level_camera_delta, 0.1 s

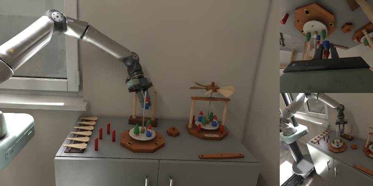R 47 336 955, 36 82 -44, 78 -1 63, 23. Camera 492, 1 29 96, 100 -5 0

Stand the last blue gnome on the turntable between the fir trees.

R472539475500525501477
